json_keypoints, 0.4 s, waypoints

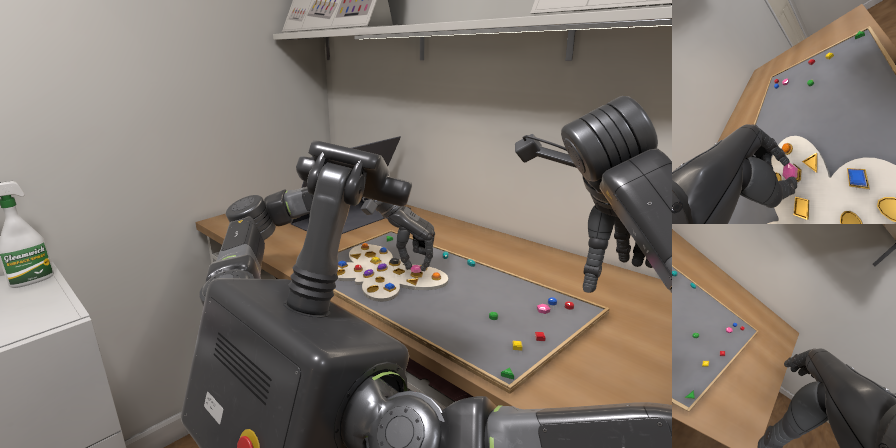R 436 -275 245, 0 0 -100, 100 0 0, 96, tips 15 -12 123, 21 106 124, 4 106 125, -13 107 122, -28 104 102. L 568 190 46, 1 0 -100, -53 85 0, 9, tips 15 -29 124, 16 -62 126, 7 -44 65, -10 -42 58, -22 -41 52. Base. Camera -215 -515 561, 58 73 -36, 77 -63 -6
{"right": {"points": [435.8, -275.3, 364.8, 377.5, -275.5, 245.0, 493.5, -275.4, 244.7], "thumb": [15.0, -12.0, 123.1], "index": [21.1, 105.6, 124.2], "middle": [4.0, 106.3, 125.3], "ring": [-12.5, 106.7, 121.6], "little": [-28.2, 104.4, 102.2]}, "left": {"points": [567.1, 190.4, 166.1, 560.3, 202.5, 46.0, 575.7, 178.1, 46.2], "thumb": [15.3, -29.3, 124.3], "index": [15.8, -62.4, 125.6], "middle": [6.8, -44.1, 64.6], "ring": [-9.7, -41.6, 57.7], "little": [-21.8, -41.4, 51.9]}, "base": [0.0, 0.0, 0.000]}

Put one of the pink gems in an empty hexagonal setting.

{"right": {"points": [436.0, -275.2, 364.8, 377.7, -275.3, 244.9, 493.7, -275.3, 244.6]}, "left": {"points": [570.4, 189.3, 155.6, 565.0, 198.8, 35.7, 575.0, 181.4, 35.6], "thumb": [15.4, -36.0, 123.1], "index": [16.6, -56.4, 123.3], "middle": [6.7, -44.1, 65.1], "ring": [-9.8, -41.7, 57.6], "little": [-21.5, -41.4, 51.8]}}
